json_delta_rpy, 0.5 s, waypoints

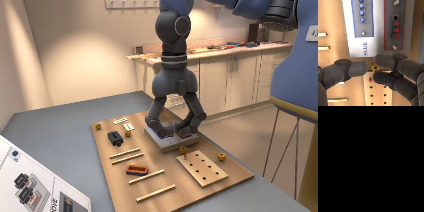R 564 -92 61, 0 -1 -100, -100 5 0, 9, tips 0 -17 158, 15 14 160, -15 14 160. Camera 749 333 319, -30 -89 -36, -94 34 -6

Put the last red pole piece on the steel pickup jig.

{"arm": {"position": {"x": 1.1, "y": 60.5, "z": -17.1}, "rotation": {"roll": 0.5, "pitch": -0.1, "yaw": 0.7}, "grip": 0.05, "thumb": {"thumb_x": 0.0, "thumb_y": 1.6, "thumb_z": -0.7}, "index": {"index_x": 0.0, "index_y": 0.9, "index_z": -0.1}, "middle": {"middle_x": 0.0, "middle_y": 1.0, "middle_z": 0.0}}}
